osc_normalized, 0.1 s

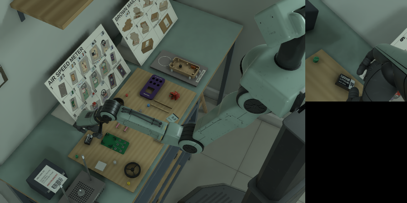R 599 368 826, 0 -1 -100, 87 50 0, 20, tips 22 29 128, 23 83 130, 8 53 89, -13 48 80. Base. Camera -284 667 2288, 47 -35 -81, -61 -79 -1

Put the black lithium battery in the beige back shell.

[-0.004, 0.006, -0.004, 0.000, 0.000, 0.000, 0.65, 0.000, 0.000, 0.000, 0.000, 0.000, 0.000, 0.000, 0.000, 0.000, 0.000, 0.000, 0.000, 0.000, 0.000, 0.000]
